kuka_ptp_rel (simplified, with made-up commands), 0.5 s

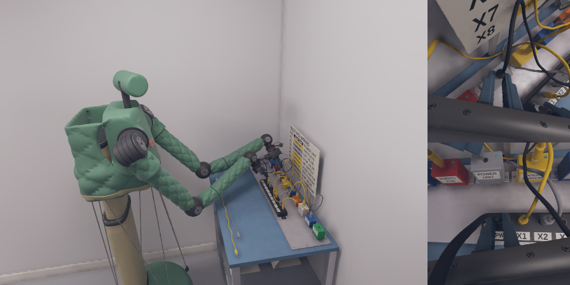R joints 26 -10 -28 84 -7 -78 18, 872 141 85, 56 12 -82, 21 -98 0, 14. L joints 38 -8 15 74 14 -91 -59, 988 181 122, 35 -45 -82, -78 -63 0, 14. Torso joints 906. Base. Camera 362 -1459 1135, 9 90 -42, 99 -13 -7

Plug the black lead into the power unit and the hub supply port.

R: PTP_REL {A1 -0.20, A2 0.06, A3 -0.02, A4 -0.22, A5 -0.05, A6 0.42, A7 0.04}
R: GRIP(0.0)
L: PTP_REL {A1 -0.13, A2 -0.03, A3 -0.06, A4 -0.25, A5 0.01, A6 0.38, A7 -0.06}
L: GRIP(0.0)
